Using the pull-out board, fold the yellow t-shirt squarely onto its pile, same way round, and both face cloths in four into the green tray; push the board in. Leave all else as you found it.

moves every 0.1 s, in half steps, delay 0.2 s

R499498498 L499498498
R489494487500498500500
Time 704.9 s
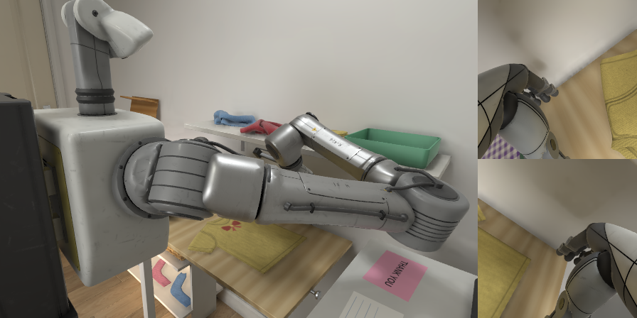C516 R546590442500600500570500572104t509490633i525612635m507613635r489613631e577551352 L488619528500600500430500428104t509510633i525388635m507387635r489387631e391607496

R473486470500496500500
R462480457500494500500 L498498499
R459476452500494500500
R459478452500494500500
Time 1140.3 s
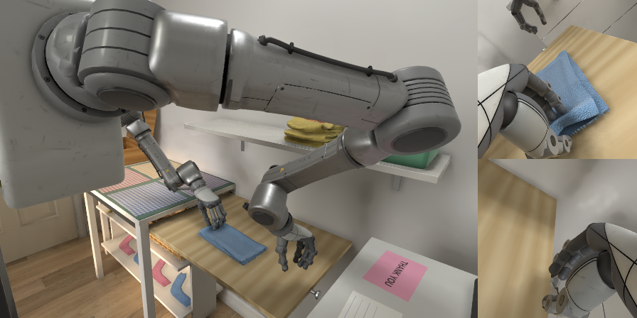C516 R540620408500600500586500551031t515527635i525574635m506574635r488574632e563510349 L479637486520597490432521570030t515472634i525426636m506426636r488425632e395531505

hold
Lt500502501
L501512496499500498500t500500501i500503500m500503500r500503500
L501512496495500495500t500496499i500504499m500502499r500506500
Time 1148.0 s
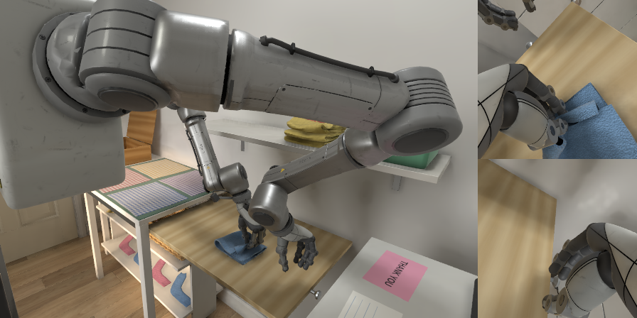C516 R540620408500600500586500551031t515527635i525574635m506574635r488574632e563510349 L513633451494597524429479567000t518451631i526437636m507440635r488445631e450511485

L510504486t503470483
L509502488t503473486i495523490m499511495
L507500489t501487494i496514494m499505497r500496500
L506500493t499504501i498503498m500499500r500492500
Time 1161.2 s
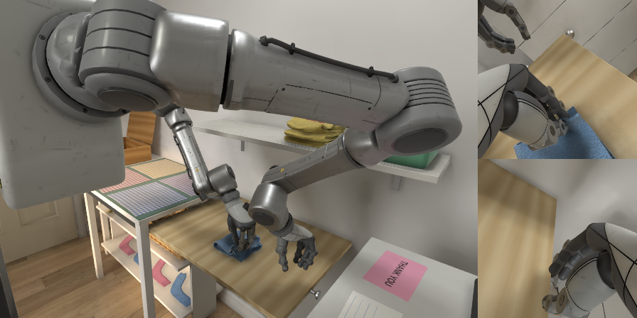C516 R540620408500600500586500551031t515527635i525574635m506574635r488574632e563510349 L505632446501600505435497576000t518453632i526439636m505439636r488446632e437519494

Lt504466481
Lt504466481
Lt504466481
Lt504466481
Lt504467481
Lt504467481
Lt504466481
Lt504466481
Lt504466481
L498502499t504466481
L496508501t504467481
L493514502t504467481
L493516502t504467481
L495516503t504468483i495524489
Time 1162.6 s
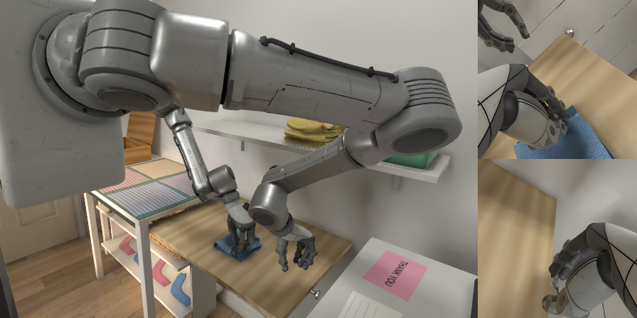C516 R540620408500600500586500551031t515527635i525574635m506574635r488574632e563510349 L505634446501600505435497576000t518453632i526439636m505439636r488446632e437519494

Lt502480491i496516493m501509495r500497500
Lt499498499i499505498m501502498r500493500
Lt499507502i500500499m501499499r500492500
Lt498509502r500493500
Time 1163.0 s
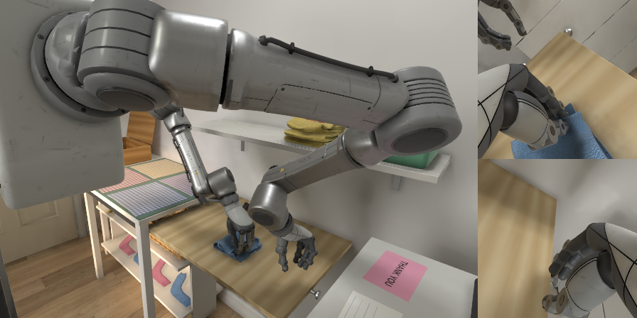C516 R540620408500600500586500551031t515527635i525574635m506574635r488574632e563510349 L504635446501600504435498576000t518453632i525438636m506439636r488445632e436521493

Lt498508502
Lt498510502i500500499m500498500r500497500
L498504499t498510501i500499499m500497500
L499502498t498510501i500498499m500496500r500498500
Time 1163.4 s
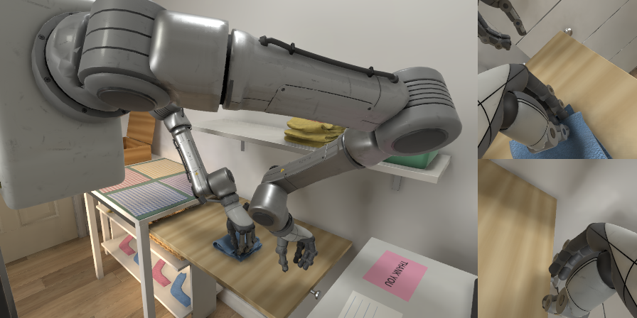C516 R540620408500600500586500551031t515527635i525574635m506574635r488574632e563510349 L505636446501600504435497576005t517459634i525437636m507438635r488436632e436522493

L501502496t498510501i500497500r500497500
L501502496t498510502i500496501m500497501r500496500
L501502496499500498500t498510501i500496501m500497501r500496500
L501502498t498510500i500496500m500496500r500496500
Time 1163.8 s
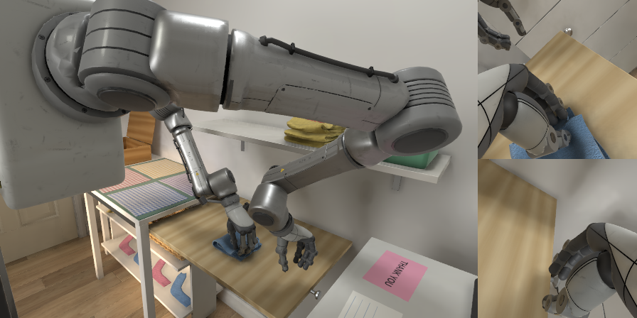C516 R540620408500600500586500551031t515527635i525574635m506574635r488574632e563510349 L505636446501600505435497576016t516466634i525434635m507434635r488433631e437522493

L501502498t498510500i500496500m500496500
L501502498498498499500t499508501
L501502498t499508500i500496500m500496500r500497500
L501502498t499508500i500496500m500496500r500495500
